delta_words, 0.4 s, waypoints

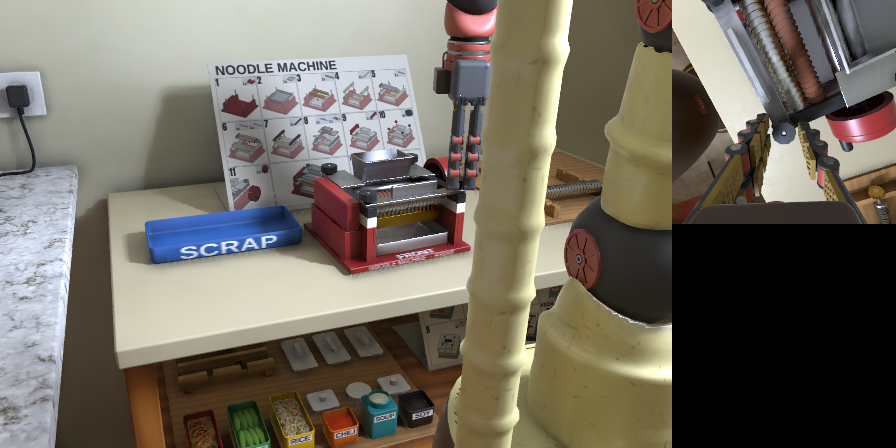R 196 300 937, 0 100 -2, -1 2 100, 34. Camera 432, 0 38 92, 100 0 0

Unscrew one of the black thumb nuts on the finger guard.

R up 1 cw 54 tipright 1
